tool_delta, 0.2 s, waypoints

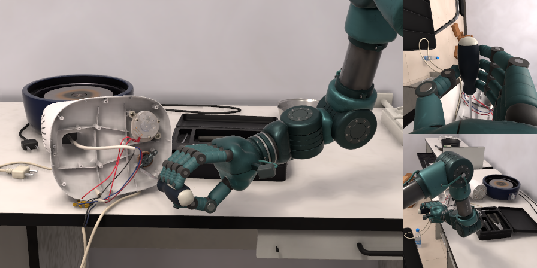R -29 426 952, -87 26 -43, -30 -95 3, 24, tips 0 -23 144, 35 19 147, 12 20 146, -12 18 147, -35 16 146. Camera 510, 1 33 94, 100 -2 0

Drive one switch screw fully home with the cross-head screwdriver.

R499500500499500500485t500527488i500487496m500485494r500489496l500490496
